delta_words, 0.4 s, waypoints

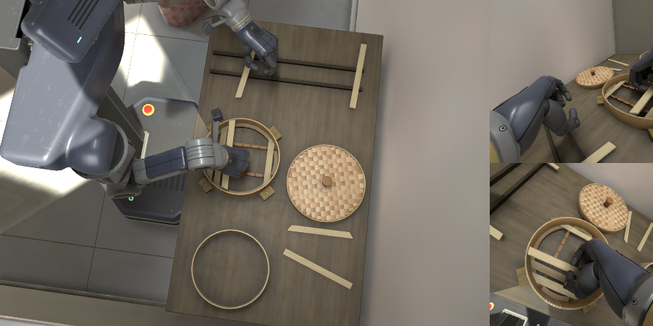R -60 1410 339, -26 93 26, 94 30 -13, 4, tips 18 32 107, 18 60 109, 7 43 68, -10 41 61, -21 40 55. L 34 1326 545, 13 86 -49, -81 37 44, 8, tips 18 -30 106, 18 -64 108, 6 -43 74, -10 -40 66, -21 -39 60. Base. Camera 1463, -1 98 22, 100 1 0

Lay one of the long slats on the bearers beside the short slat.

R left 3 down 33 tipaway 0 close 4t500501498i501496498m500500500r500500500l500500500 L right 0 close 1t500501500i500500500m500500500r500500500l500500500
